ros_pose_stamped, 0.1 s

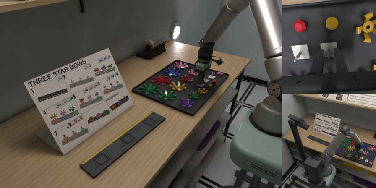R 434 -246 830, 0 -1 -100, 2 100 -1, 20. Camera 50 863 1455, 49 -68 -53, -81 -59 0
pose: {position: {x: 0.4343, y: -0.2459, z: 0.8302}, orientation: {x: 0.008, y: 1.000, z: -0.003, w: 0.000}}
gripper: {position: 0.0203}

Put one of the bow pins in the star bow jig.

pose: {position: {x: 0.4341, y: -0.2458, z: 0.8249}, orientation: {x: 0.008, y: 1.000, z: -0.003, w: 0.001}}
